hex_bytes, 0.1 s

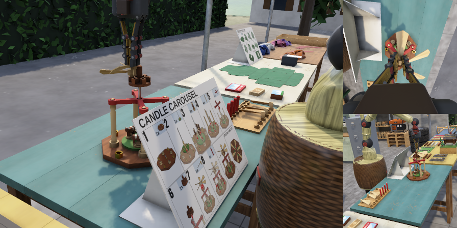R -110 182 860, 2 100 -3, -92 3 39, 10. Base. Camera 500, 2 38 93, 100 -5 0

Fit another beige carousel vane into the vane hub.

8087F88337ED7EA7E4FF1800800800
